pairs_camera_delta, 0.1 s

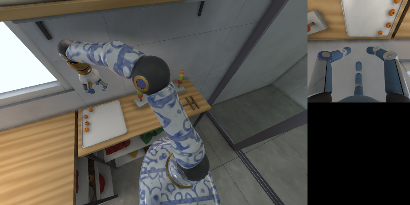R -310 -82 626, -8 39 92, -98 -20 0, 45, tips 0 -30 146, 26 16 147, -26 15 147. Base. Camera 698, 0 -58 -81

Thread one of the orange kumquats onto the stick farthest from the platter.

position x=-44 y=+22 z=+23 rotation rx=+1.0 ry=-0.7 rz=+4.2 grip=-1 thumb thumb_x=+0 thumb_y=+0 thumb_z=+0 index index_x=+0 index_y=+0 index_z=+0 middle middle_x=+0 middle_y=+0 middle_z=+0 | base forward=+0 left=+0 turn_left=+0.0
